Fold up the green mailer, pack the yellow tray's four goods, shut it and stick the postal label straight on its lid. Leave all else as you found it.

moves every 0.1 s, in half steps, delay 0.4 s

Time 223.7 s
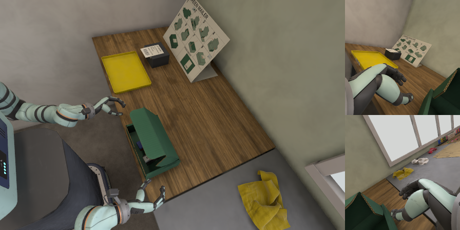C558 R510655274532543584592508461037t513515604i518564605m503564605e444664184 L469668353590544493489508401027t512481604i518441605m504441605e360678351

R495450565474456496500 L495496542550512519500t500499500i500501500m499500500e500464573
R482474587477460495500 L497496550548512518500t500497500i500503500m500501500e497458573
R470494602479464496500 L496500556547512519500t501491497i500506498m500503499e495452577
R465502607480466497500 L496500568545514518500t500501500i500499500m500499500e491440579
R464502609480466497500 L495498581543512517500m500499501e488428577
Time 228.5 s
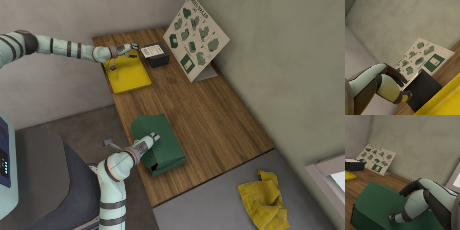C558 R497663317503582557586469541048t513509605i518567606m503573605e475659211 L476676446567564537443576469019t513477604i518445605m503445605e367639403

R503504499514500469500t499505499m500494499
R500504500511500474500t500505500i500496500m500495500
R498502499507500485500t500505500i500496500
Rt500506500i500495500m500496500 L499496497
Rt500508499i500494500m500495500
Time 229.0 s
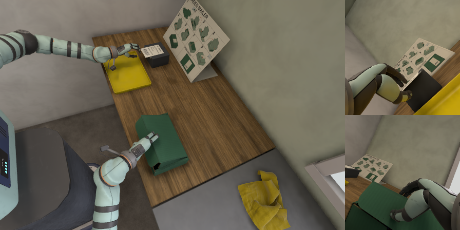C558 R499664318526570567573441534039t514514604i518564605m503567605e466665207 L475675446567564537444576469019t513477604i518445605m503445605e367639403

Rt500509498i500493499m500494499
Rt499509498i500493499m500494499
Rt499505499i500495499
Rt499502500i500498500m500497500
Rt499499500 L501496494t500503500i500497500m500497500
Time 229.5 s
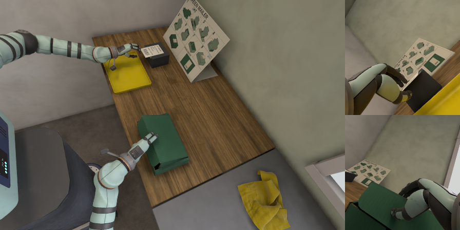C558 R499665318532565569568433531031t514518604i518560605m503563605e464666207 L476676446567564537443576469019t513477604i518445605m503445605e367639403

Rt499498500i499500500m500499500 L517492461496502507500t500509500i500491500m500491500e510482511
L535490423491504518500t500514500i500486500m500486500e521458523
Rm500498500 L541492406490504524500t500517500i500484500m500483500e532450524
Rt499499501 L544494402487504525500t500518500i500483500m500483500e544456520
L542494404487504525500t500515500i500486500m500486500e553464514
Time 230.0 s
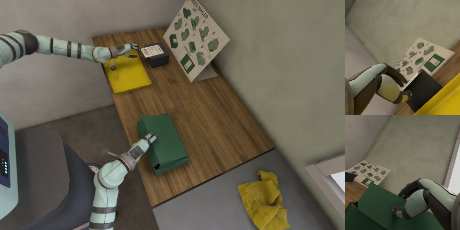C558 R499665318532565569567433531026t514521604i518558605m503561605e464666207 L476676445567565536443576469023t513478604i518443605m503443605e368638404

Ri501500500 L541494403487504525500e559472508
L541492403487504525500e564480502
Rm500499500 L542492404487504525500e570488496
L542492404487504525500e573494491
L544494402488504523500e578498484
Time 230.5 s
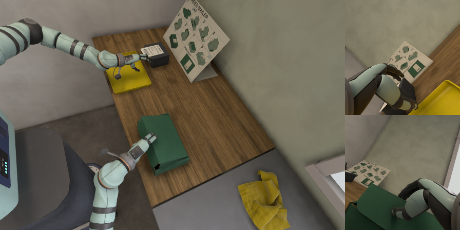C558 R499665318532565569567433531027t514519604i517558605m503560605e464666207 L488675419552581527427558464070t513502604i518419605m503419606e380627409

L545494403488504523500e582498478
L544492405489508526500
L543496411490518527500
L544502421492530525500
L538506439495540523500
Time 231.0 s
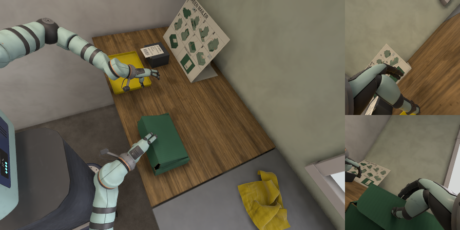C558 R499665318532565569567433531027t514519605i518558605m503560606e464666207 L498675395534592517416538462075t513504604i518417605m503417605e396626407

L531504458497546520500
L525506471498548515500
L521508480499548513500
L520508482499548513500
L521506480500548512500
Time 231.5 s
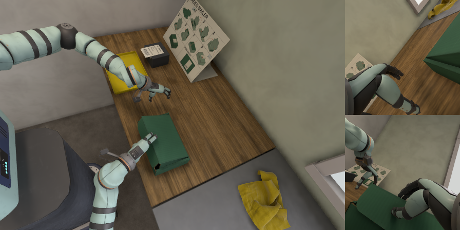C558 R499665318532565569568433531027t514519605i518558605m503560606e464666207 L510676371511599505402512484075t513504604i518417605m503417605e418621398

L521508459499540509500
L517510433500530507500
L502508431500516504500
R500496500 L489502442500506500500
R504494505497506498500 L488500467
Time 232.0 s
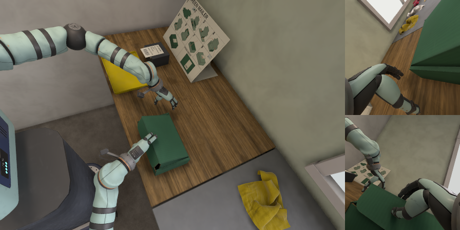C558 R499665318532565569567433531028t514519605i518558605m503560606e464666207 L517679365499600501404499529075t513504604i518417605m503417605e428619391

R509492508493512496500 L493498489500500500500
R510496506497510493500t499497499i500506500m500505499 L497498498
R507502504502504489500t499502499i500501500m500500499
R504504500506502487500t499498500i500505500m500504500e494504501
R502504501507500485500t499497500 Li502501501
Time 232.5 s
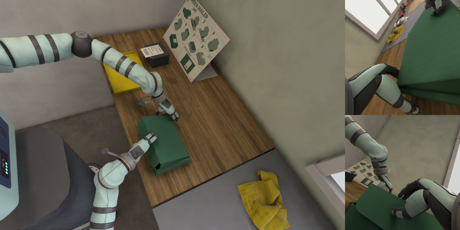C558 R500665318533565568568433531028t513518605i518558605m503560606e464667208 L517681352497600502408497539075t513504604i517417605m503417605e431621388

R498508499506500487500 Li502502501
R495512497504500490500t499498500
R492514498504500490500
R492516498505500489500
R494512499 Li501502500
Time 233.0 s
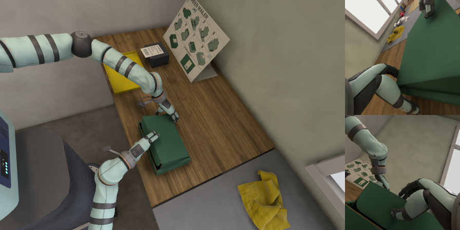C558 R502665319542561567562427527035t513515604i518563605m503563605e462668210 L517681351497600501408497539075t513504604i517416605m503417605e431621388

hold
Rt499501500 Li501502500
hold
R498498499499500502500m501499499
R500498496493498519500t499502500
